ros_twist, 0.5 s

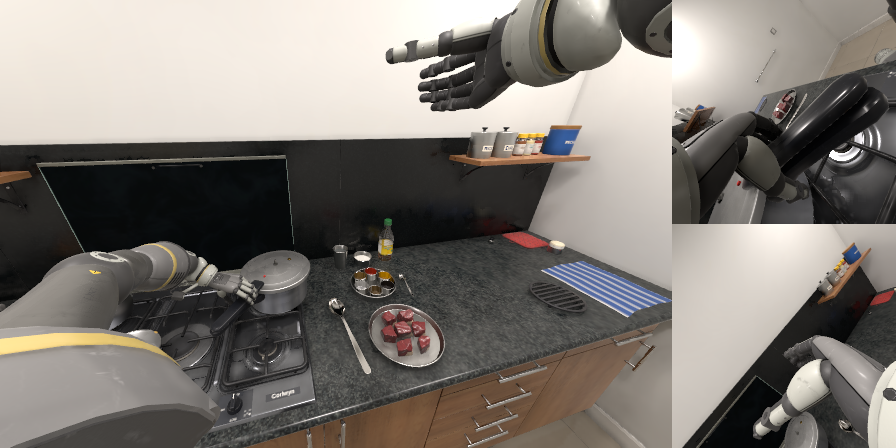R 430 130 722, 12 99 -7, 99 -12 -7, 81, tips 13 -10 103, 18 89 104, 3 90 105, -11 90 102, -24 88 86. L 427 580 154, 29 -14 -95, -36 90 -25, 63, tips 12 -1 104, 18 -77 106, 3 -77 105, -11 -80 102, -23 -76 91. Camera 118 47 664, 78 47 -41, 52 -86 0

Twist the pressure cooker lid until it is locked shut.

right_twist: {linear: {x: 0.000, y: 0.000, z: 0.000}, angular: {x: 0.00, y: 0.00, z: 0.00}}
right_gripper: {position: 0.081}
right_thumb: {thumb_x: 0.000, thumb_y: 0.000, thumb_z: 0.000}
right_index: {index_x: 0.000, index_y: 0.000, index_z: 0.000}
right_middle: {middle_x: 0.000, middle_y: 0.000, middle_z: 0.000}
right_ring: {ring_x: 0.000, ring_y: 0.000, ring_z: 0.000}
right_little: {little_x: 0.000, little_y: 0.000, little_z: 0.000}
left_twist: {linear: {x: -0.003, y: -0.006, z: -0.013}, angular: {x: -0.12, y: -0.02, z: -0.01}}
left_gripper: {position: 0.063}
left_thumb: {thumb_x: 0.000, thumb_y: 0.000, thumb_z: 0.000}
left_index: {index_x: 0.000, index_y: 0.000, index_z: 0.000}
left_middle: {middle_x: 0.000, middle_y: 0.000, middle_z: 0.000}
left_ring: {ring_x: 0.002, ring_y: 0.004, ring_z: -0.001}
left_little: {little_x: 0.000, little_y: -0.002, little_z: -0.001}
